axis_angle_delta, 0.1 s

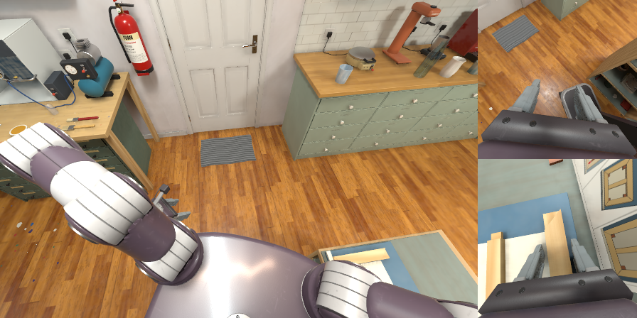R 32 -585 48, 21 -54 -81, -93 -36 0, 53. L 233 305 213, 50 -28 -82, -50 -87 -1, 66. Base. Camera 10 16 932, 57 14 -81, 23 -97 0

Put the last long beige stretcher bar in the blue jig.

right position: 0.1 0.0 1.3
left position: 0.0 0.0 0.0; rotation: -0.14 0.99 0.01 0.1
